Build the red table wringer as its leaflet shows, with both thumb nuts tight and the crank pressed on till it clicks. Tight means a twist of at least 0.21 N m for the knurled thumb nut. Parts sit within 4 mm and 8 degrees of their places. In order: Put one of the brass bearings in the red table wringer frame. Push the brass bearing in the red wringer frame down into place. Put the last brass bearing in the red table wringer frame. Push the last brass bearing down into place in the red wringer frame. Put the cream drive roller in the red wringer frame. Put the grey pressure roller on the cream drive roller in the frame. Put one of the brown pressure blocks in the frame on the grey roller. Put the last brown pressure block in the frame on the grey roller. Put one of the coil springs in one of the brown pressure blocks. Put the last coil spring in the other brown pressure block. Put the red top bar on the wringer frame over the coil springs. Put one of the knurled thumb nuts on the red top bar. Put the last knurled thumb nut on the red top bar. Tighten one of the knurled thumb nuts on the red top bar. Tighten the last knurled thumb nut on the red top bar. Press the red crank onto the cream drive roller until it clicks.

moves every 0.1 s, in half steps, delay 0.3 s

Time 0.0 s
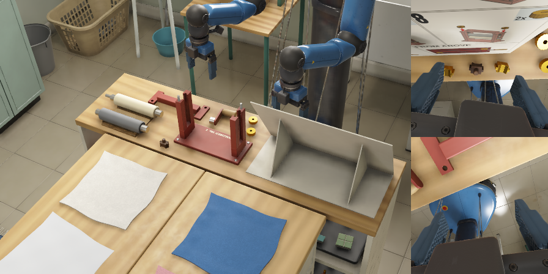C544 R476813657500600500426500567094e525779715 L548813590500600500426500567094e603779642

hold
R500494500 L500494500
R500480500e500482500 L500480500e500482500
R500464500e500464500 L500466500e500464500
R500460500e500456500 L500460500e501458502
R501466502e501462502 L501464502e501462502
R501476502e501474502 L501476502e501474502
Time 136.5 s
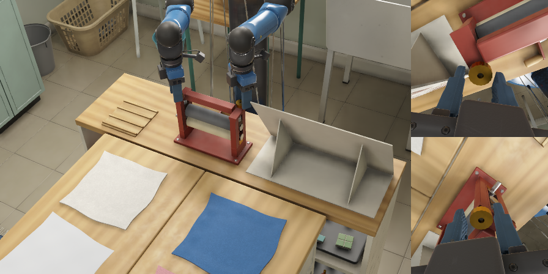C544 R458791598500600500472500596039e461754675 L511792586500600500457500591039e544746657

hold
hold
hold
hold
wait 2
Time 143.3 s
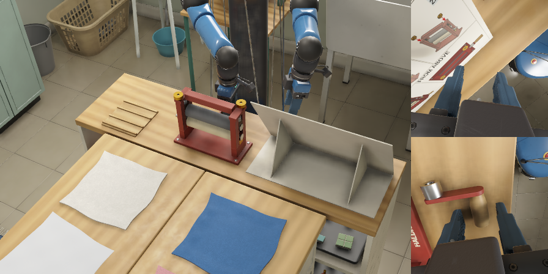C544 R499837627500600500539500592045e472765701 L549808594479598498489500599043e567761674

hold
hold
R500500500500502500469
hold
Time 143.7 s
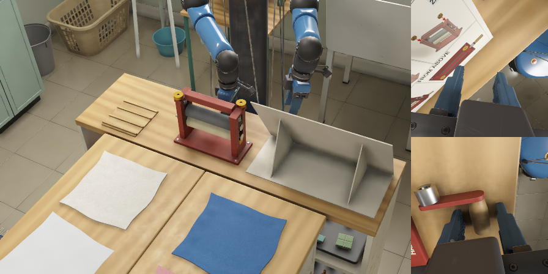C544 R499839626500600500539500592045e473765700 L549808594479598498489500599043e567761674

hold
hold
hold
hold
hold
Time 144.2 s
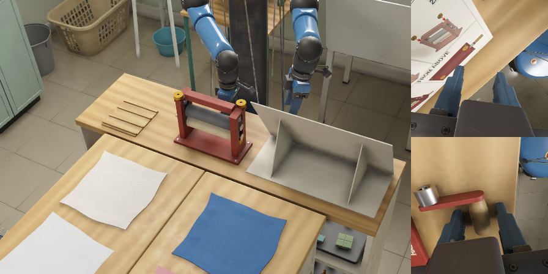C544 R499839626500600500540500592037e473765700 L549808594479598498489500599043e567761674

hold
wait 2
R501484502
R497468504500494500500
R485460510500474500500
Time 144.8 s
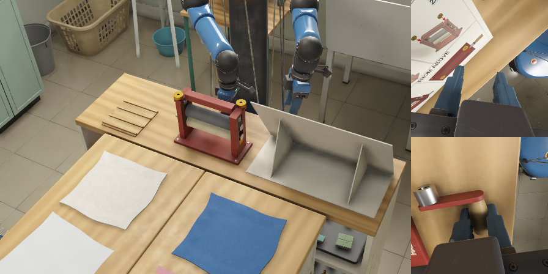C544 R499839626500600500540500592023e473765700 L549808594479598498489500599043e567761674

R469458519503452501500
R460466524503436501500
R456476524503428501500
R451484522503428501500
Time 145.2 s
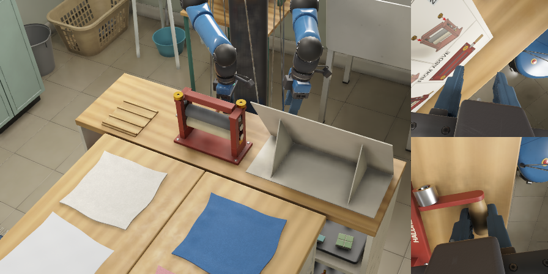C544 R496831628500600500521500598023e470766704 L549808594479598498489499599043e567761674

R450488520504428500500
R449490518504428500500
R447494514503428501500
R445494511502426499500
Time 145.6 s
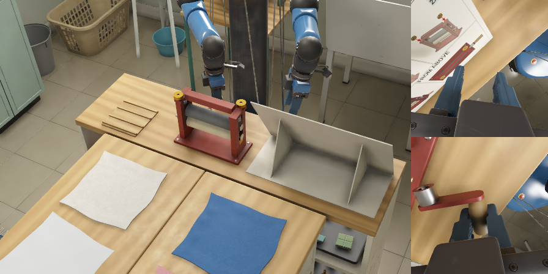C544 R486827633500600502466498594023e467768710 L549808594479598498489500599043e567761674

R443494510504426498500
R440494505504428498500
R437496499501428497500
R437496493501428497500
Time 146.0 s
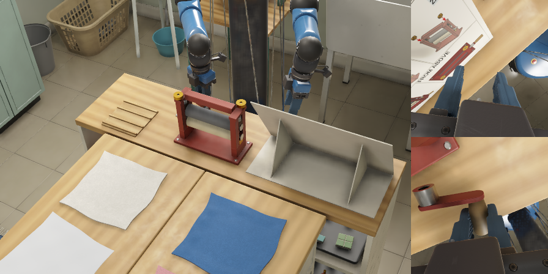C544 R473826636500600504421497561023e464769713 L549808594479598498489500599043e567761674

R435496489501428497500
R433496481499428498500
R432496475499428498500
R433494468500428500500
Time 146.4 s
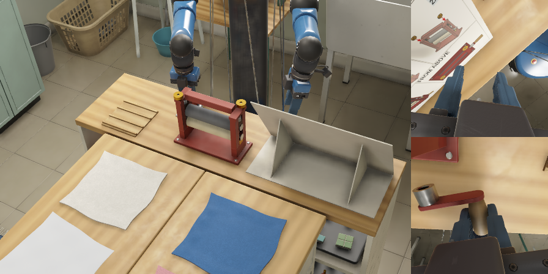C544 R457825634501600505400500504023e462768712 L549808594479598498489500599043e567761674

R433494462499430498500
R434494450497430499500
R437494439496432500500
R446494429495436498500
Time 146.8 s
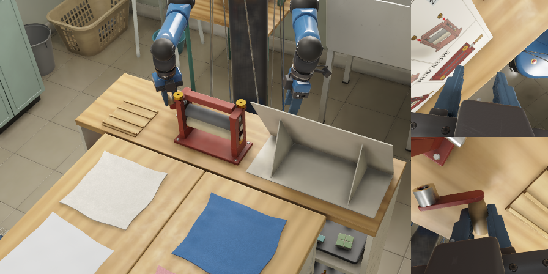C544 R442824626500600505413502451023e459767704 L549808594479598498489500599043e567761674

R457494425495442498500
R481494434496458500500
R504496449496474500500
R516496468
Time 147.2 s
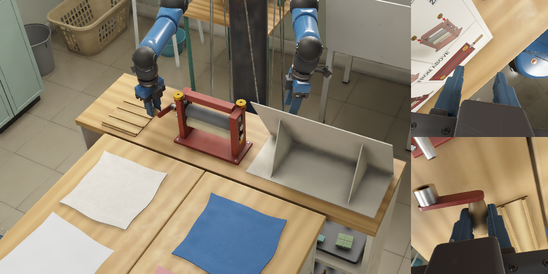C544 R432823613500600502440502420023e453761689 L549808594479598498489500599043e567761674

R519496484498496501500
hold
hold
R500500500
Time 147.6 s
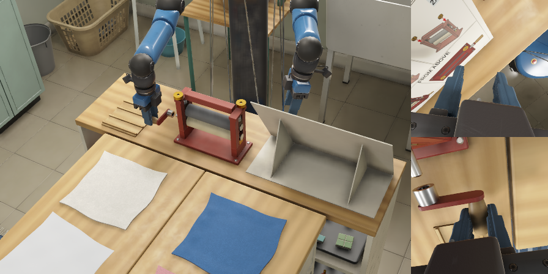C544 R434823605500600500451500413023e452757682 L549808594479598498489499599043e567761674

hold
hold
R504498498498500496500
R505498497497502495500
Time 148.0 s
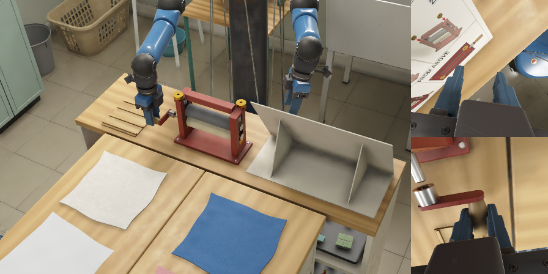C544 R434823604500600500451500413023e453757682 L549808594479598498489500599043e567761674

R507498497
R509498496
R509498496
R509498496
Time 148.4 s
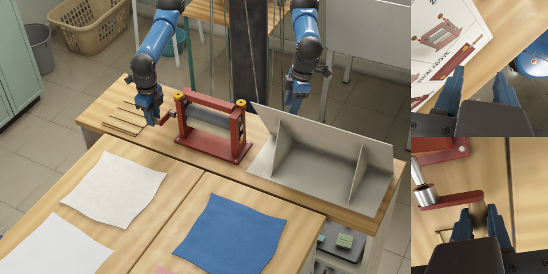C544 R435823604502600499450500413023e452757682 L549808594479598498489500599043e567761674

R511498495
R510498493
R510498493
R511498495
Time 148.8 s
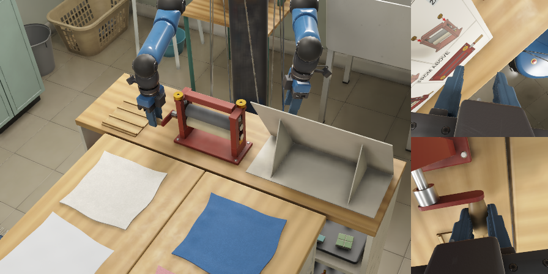C544 R437823603502600499450500413023e453757682 L549808594479598498489500599043e567761674

R511498495
R509498496
R507498497
R507498497
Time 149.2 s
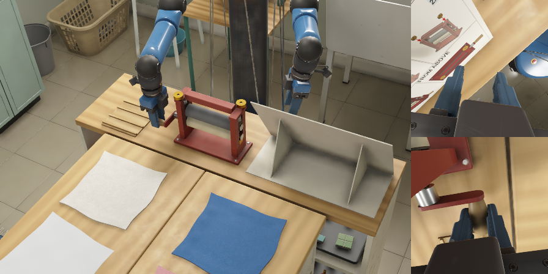C544 R439823601502600499450500413023e454757680 L549808594479598498489500599043e567761674

hold
R505500497
hold
hold
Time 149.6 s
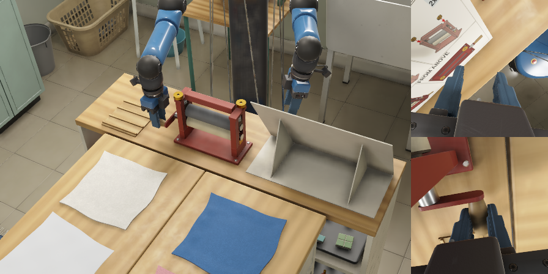C544 R439823601501600499451500413023e454756680 L548808594479598498489500599043e567761674

R504500498
R500500500
R498500501
R497500504
R495500504
R494500505
hold
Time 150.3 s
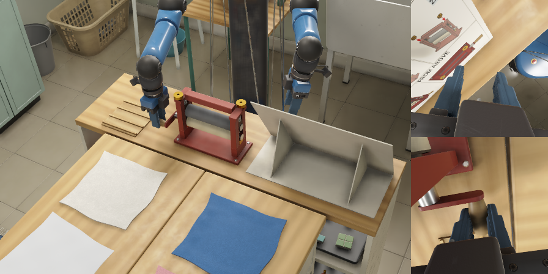C544 R439823601502600499450500413023e454756680 L549808594479598498489499599043e567761674

R495500503499500498500
hold
hold
R498500501
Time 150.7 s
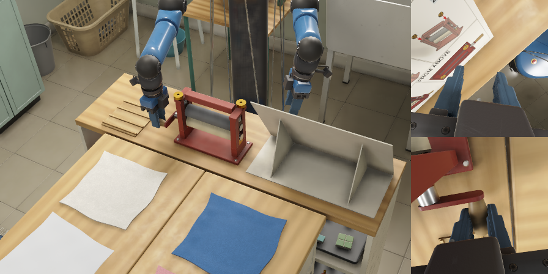C544 R439823601502600499450500413023e454757681 L549808594479598498489499599043e567761674

hold
hold
hold
R496500502500500500508
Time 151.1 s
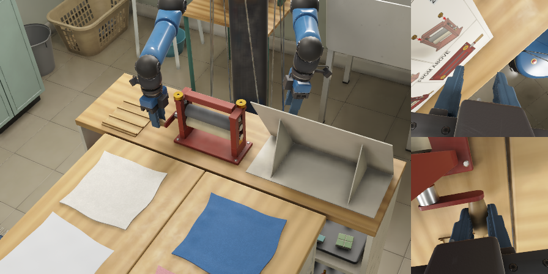C544 R439823601503600498450500413023e454757681 L549808594479598498489499599043e567761674

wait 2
R497506504
R495516504
R499524507
R503528510
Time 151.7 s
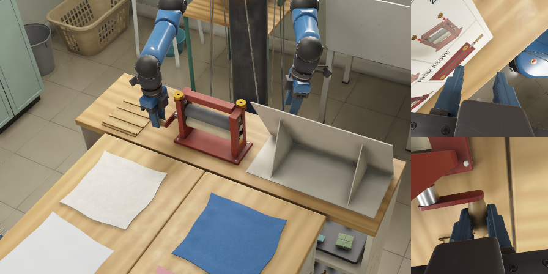C544 R439823601503600498450500413023e454757681 L549808594479598498489500599043e567761674

R508532512
R511532514
R513528518
R517528525
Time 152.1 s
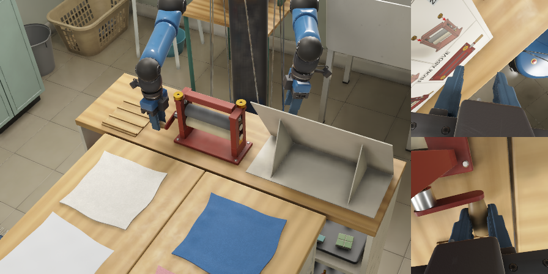C544 R440829603503600498450500413024e454757681 L549808594479598498489499599043e567761674

R519522531
R517516532
R519510535
R517504530500500500500
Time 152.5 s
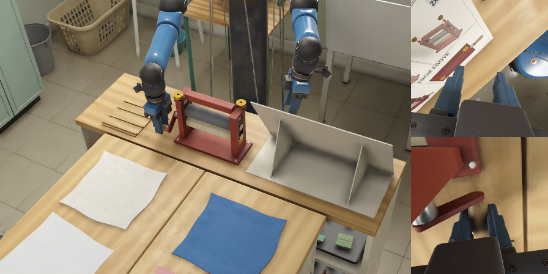C544 R442834606503600498450500413024e455759685 L548808594479598498489499599043e567761674

R514500524
R512498521
R508498512
hold
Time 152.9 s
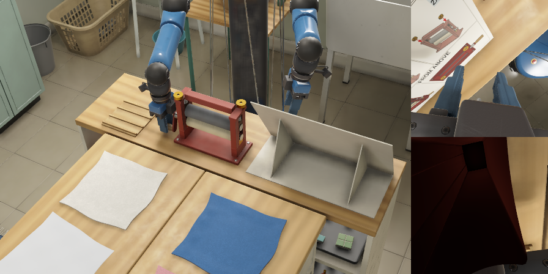C544 R445837611502600498450500413024e457762690 L549808594479598498489499599043e567761674

hold
R500498500500500500516
hold
hold
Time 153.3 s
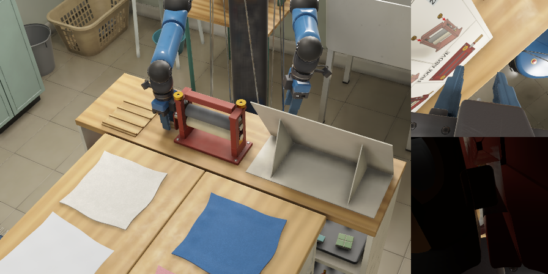C544 R446837613502600499450500413023e457762692 L549808594479598498489500599043e567761674

hold
hold
hold
hold
hold
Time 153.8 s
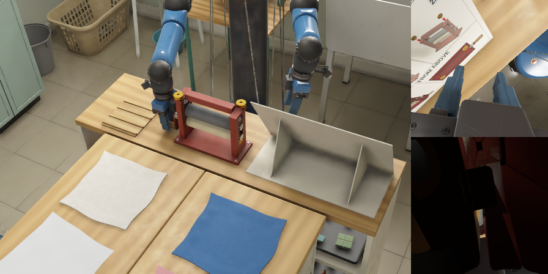C544 R446837613502600499450500413040e457762692 L549808594479598498489500599043e567761674

hold
hold
R502500499
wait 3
R500484500
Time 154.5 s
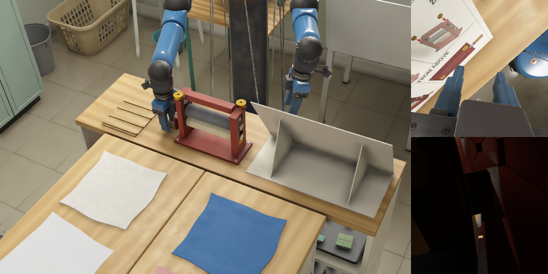C544 R446837613502600499450500413040e457762692 L549808594479598498489500599043e567761674

R499468503
R495454509
R490446520500502500500
R476448552501506502500
R461458581501508502500
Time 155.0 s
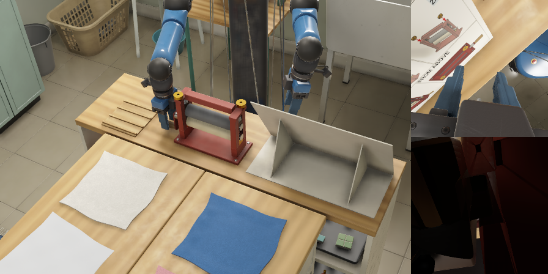C544 R446832613502600499450500413040e458763693 L549808594479598498489499599043e567761674

R457476601501508502500
R462488605504510503500
R467494589505508502500
R475496563
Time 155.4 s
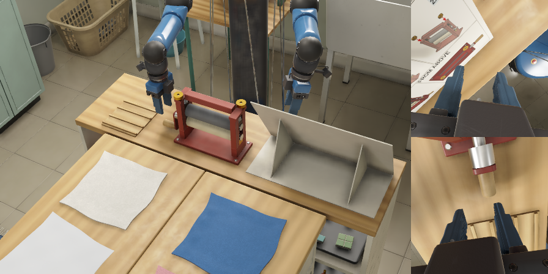C544 R439821629501600498446499416040e458767708 L549808594479598498489499599043e567761674

R487500533
hold
R500500500
hold
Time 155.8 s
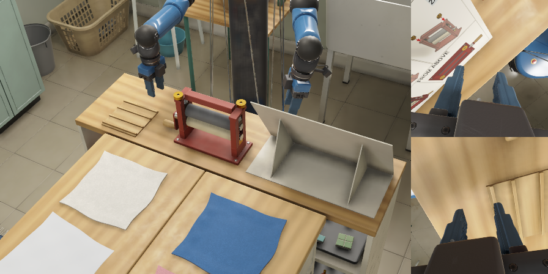C544 R434820644501600500443500418040e460769719 L549808594479598498489500599043e567761674

hold
hold
hold
hold
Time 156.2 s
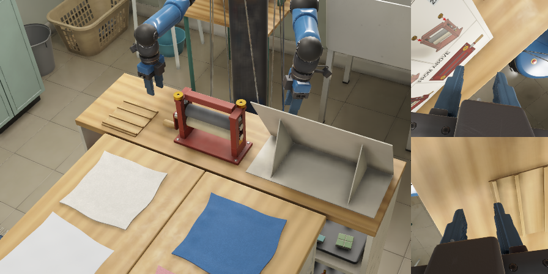C544 R434820644500600500443501418040e460769719 L549808594479598498489499599043e567761674

hold
hold
hold
hold
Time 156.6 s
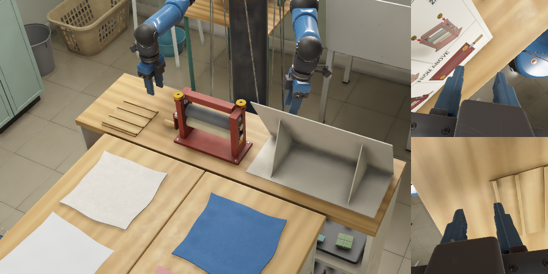C544 R434820644500600500443501418040e460769719 L549808594479598498489500599043e567761674

hold
hold
hold
hold
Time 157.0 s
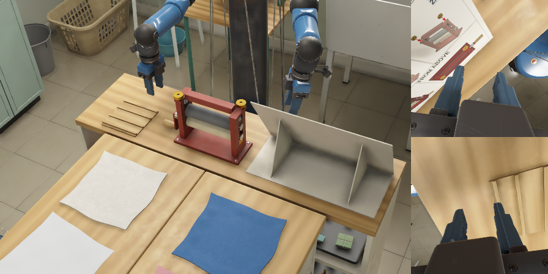C544 R434820644500600500443501418040e460769719 L549808594479598498489500599043e567761674

hold
hold
hold
hold
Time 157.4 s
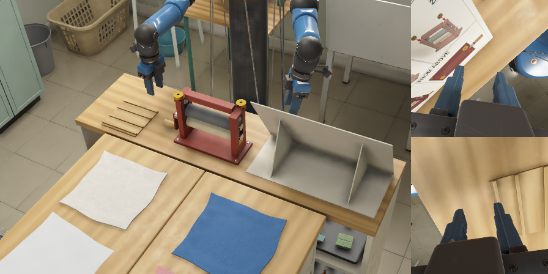C544 R434820644500600500443501418040e460769719 L549808594479598498489500599043e567761674

done
